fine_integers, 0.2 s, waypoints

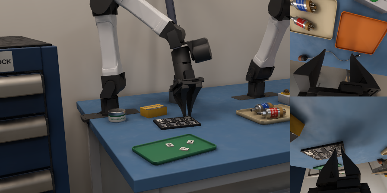R 239 -96 21, 45 -4 -89, 10 99 1, 14. L 397 294 117, -4 -3 -100, 0 100 -3, 75. Camera 1193 -560 310, -92 32 -21, 33 94 -4
23900,-9619,2067,1441,26678,-154,1400,39743,29386,11740,-13,-31032,475,7500

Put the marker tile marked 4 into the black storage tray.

23934,-9569,2083,1446,26668,-131,2900,39741,29379,11738,-16,-31030,475,7500
